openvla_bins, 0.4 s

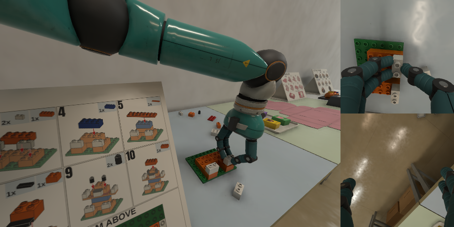R 501 53 -9, 0 93 38, -87 -19 45, 126, tips 0 -75 146, 12 74 147, -12 74 147. L 175 124 327, -3 90 43, 41 40 -82, 9, tips 0 13 144, 12 -13 146, -12 -13 146. Base. Head 22 22. Camera 293, 0 -92 -38

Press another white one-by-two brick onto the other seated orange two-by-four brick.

128 128 128 128 128 128 255 128 128 128 128 128 128 128 128 128 128 132 129 128 128 128 0 128 128 128 128 128 128 128 128 128 128 128 128 128 128
